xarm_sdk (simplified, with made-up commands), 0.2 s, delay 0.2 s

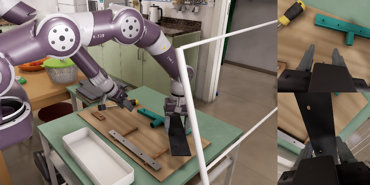R 577 -282 122, -1 1 -100, 74 -67 -1, 62. L 570 10 98, 58 -5 -81, 8 -99 11, 47. Base. Camera 21 -712 616, 59 68 -44, 75 -66 -1
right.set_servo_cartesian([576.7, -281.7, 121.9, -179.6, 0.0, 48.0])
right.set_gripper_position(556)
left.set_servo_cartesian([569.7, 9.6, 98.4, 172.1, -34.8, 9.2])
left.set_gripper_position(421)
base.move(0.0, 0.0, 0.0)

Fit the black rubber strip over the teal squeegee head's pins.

right.set_servo_cartesian([579.7, -289.2, 125.1, -179.5, 0.0, 45.4])
right.set_gripper_position(466)
left.set_servo_cartesian([603.3, -70.0, 75.5, 170.6, -37.4, 10.2])
base.move(-0.2, -0.2, 0.0)
